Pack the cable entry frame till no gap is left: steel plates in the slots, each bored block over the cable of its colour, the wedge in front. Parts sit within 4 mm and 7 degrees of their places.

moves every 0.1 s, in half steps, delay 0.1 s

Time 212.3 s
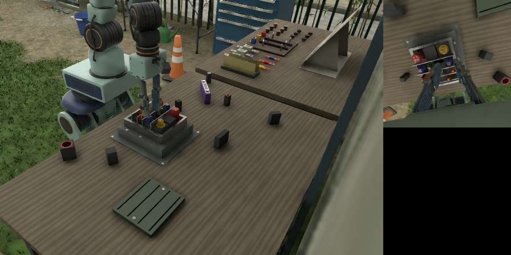C538 R478633442500600500443500418036e440515505

R566492558500502500500
R574496568500504500500
R577500573500506500500
R580500573500506500500
R580500573501506498500
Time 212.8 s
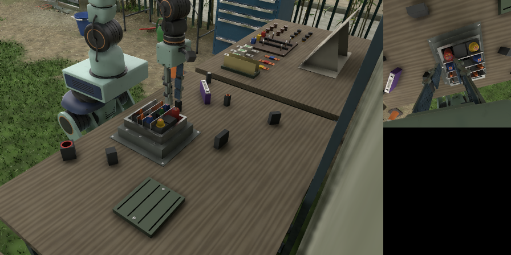C538 R497632458499600499440499420036e440515508

R579500574501506498500
R580500573501506498500
R580500573501506498500e541510516
R580502573501506498500
R579504574501506498500
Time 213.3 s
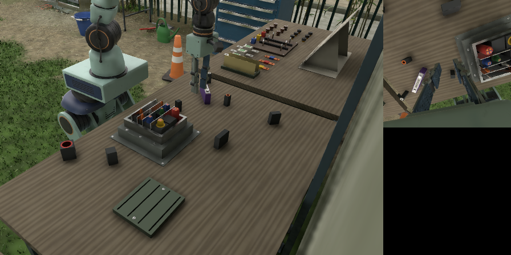C538 R521632480499600499435499424036e451517512

R578508571501506498500
R578512571501506498500
R577520570501506498500
R569530564501504498500
R562538557501504498500
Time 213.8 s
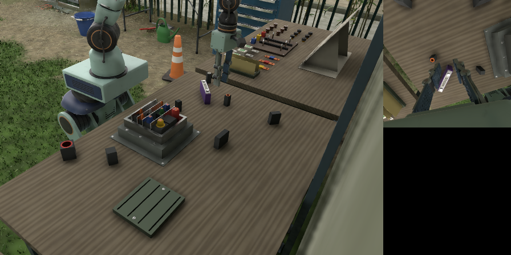C538 R540635498499600499431499427036e463521516

R545542540
R528542523501502498500
R512536510
R503528503
R500518500
